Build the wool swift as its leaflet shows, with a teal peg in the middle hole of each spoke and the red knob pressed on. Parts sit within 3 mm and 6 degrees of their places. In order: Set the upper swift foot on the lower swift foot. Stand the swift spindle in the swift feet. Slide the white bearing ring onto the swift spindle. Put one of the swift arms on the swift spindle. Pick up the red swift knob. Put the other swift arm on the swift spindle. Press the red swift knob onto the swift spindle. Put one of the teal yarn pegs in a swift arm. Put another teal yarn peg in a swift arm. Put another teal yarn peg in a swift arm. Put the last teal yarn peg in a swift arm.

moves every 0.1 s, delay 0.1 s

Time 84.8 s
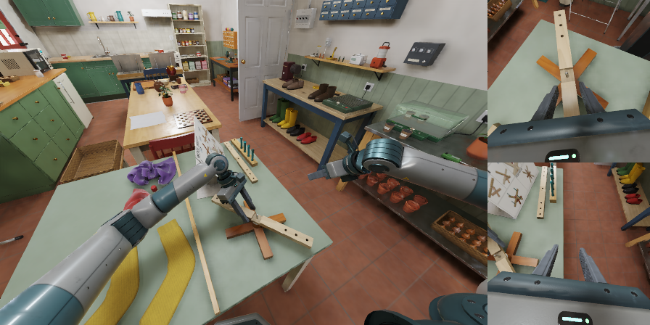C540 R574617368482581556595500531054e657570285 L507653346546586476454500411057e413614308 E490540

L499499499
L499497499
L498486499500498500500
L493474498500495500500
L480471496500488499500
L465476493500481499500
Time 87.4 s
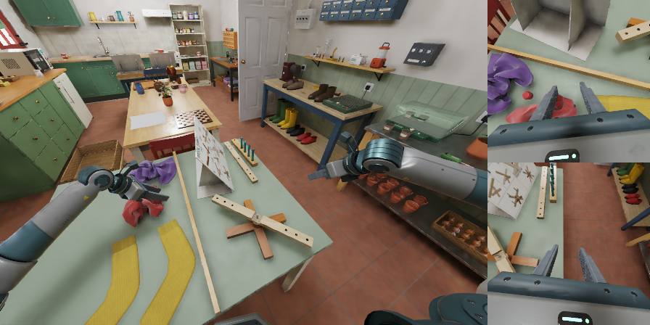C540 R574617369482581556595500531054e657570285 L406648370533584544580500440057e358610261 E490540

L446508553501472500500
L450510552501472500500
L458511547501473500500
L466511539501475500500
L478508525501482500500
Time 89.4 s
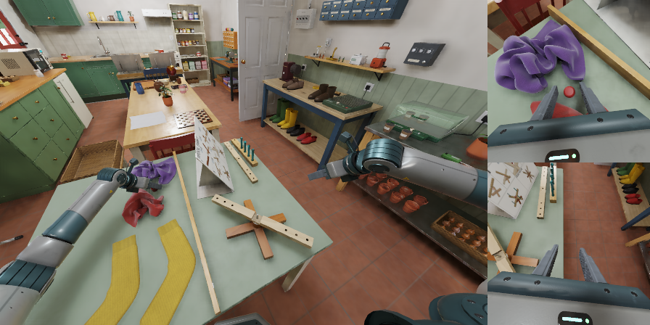C540 R574617369482581556595500531054e657570285 L381666396507583556599500488042e369616274 E490540

L499499499500500500490
L499499499500500500490
L500499499500500500490
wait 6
L501499500
hold
hold
L500499499
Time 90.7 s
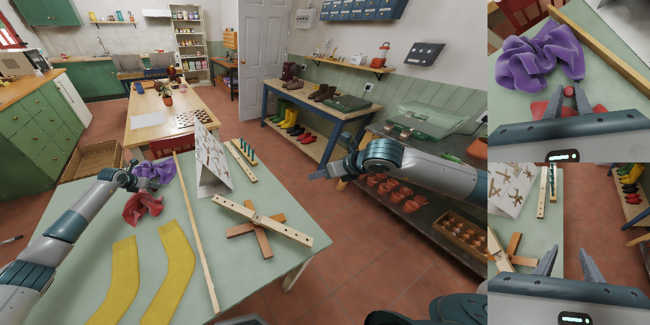C540 R574617369482581556595500531054e657570285 L381667396507583555599500488027e369616274 E490540

hold
hold
L499482499
L500464497
L500448488500498500500e487487497
L501442475500497500500e482487488
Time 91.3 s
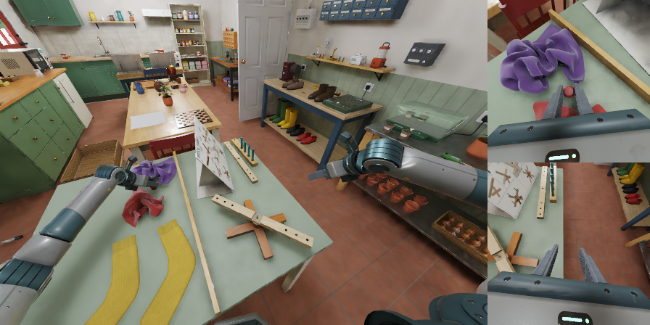C540 R574617369482581556595500531054e657570285 L381661396507583556599500488027e368615274 E490540

L501444460500496500500
L502448448500496500500
L502453440
L502457436499497500500
L503459434499496499500
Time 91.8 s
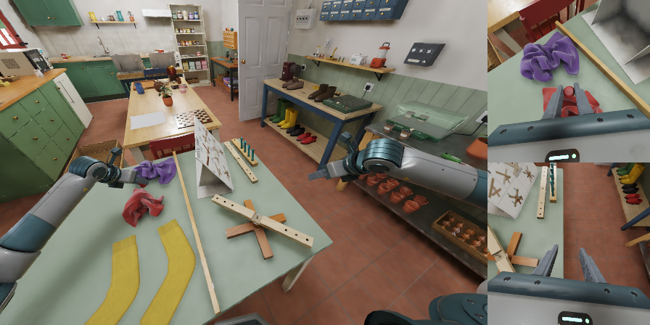C540 R574617369482581556595500531054e657570285 L382641380503582556600501493027e359610265 E490540

L503460433499496499500
L503461432499496499500
L503461432499496500500
L503464431499496500500
L503467433499496500500
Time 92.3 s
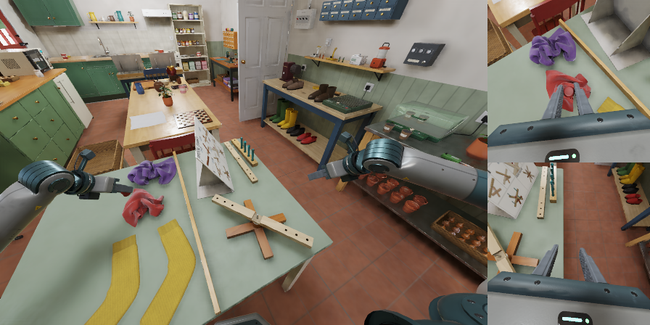C540 R574617369482581556595500531054e657570285 L383625355500582557600500499027e348602248 E490540

L503475440499496500500
L503484451499496499500
L502492467
hold
hold
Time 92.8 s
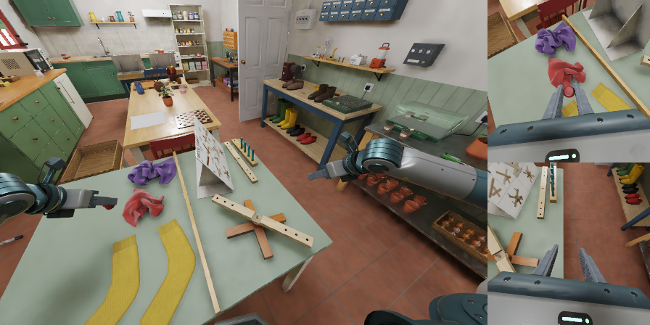C540 R574617369482581556595500531054e657571285 L384618336498583556600500504027e341591233 E490540

hold
hold
hold
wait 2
B500498500
B499492500
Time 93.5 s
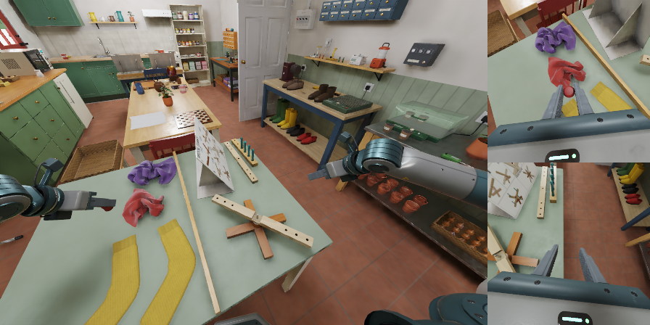C540 R574617369482581556595499531054e657571285 L384617335498583556600500504027e340590231 E490540

L501499499 B498483500
L503498499500500501500 B498474500
B497465500
B496457500
B496449501
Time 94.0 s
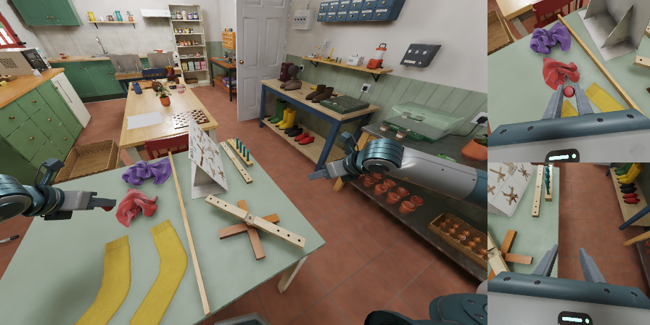C540 R575617369482581556595499531054e658570285 L384618335498583556600500504027e341590232 E490540

B496443501
B495438501
B494435500
B494432500
B494429500
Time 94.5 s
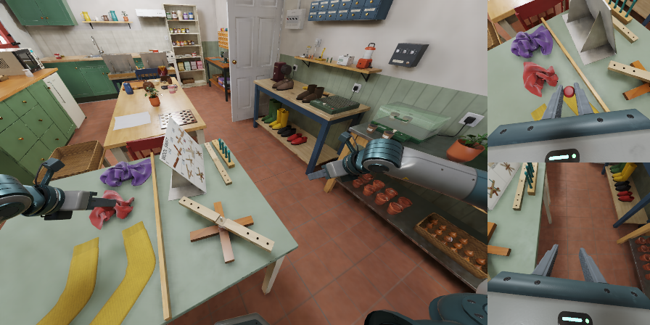C540 R574617369482581556595499531054e657571285 L384618335498583556600500504027e340590231 E490540

B494428501
B494429501
B494431500
B494434500
B494438501
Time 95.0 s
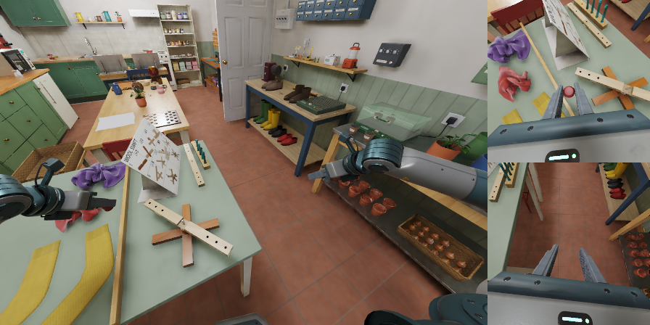C540 R574617369482581556595500531054e657571285 L384617335497583556600500504027e340590231 E490540

B495444501
B496450500
B497457500
B497464500
B497473500
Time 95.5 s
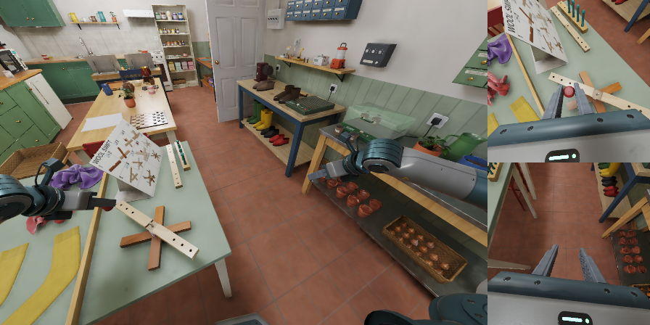C540 R574617369482581556595500531054e656571285 L384617335497583556600500504027e339590231 E490540

B498482500
B499491500
B500496502
B502495507
B503490513
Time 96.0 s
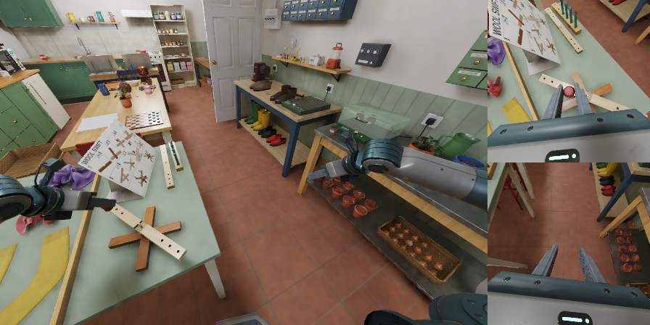C540 R574617369482581556595500531054e656571285 L383617335497583556600500504027e339590231 E490540

B504484519
B505479525
B507474531
B509469537
B510465543
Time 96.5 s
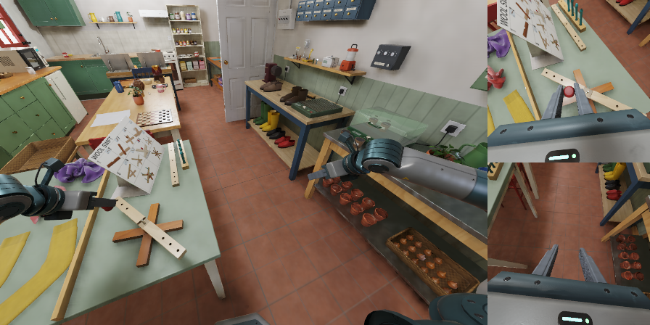C540 R574617369482581556595499531054e657571285 L384617335498583556600500504027e340590232 E490540

B511461548
B513456553
B514452558
B515449562
B516445566
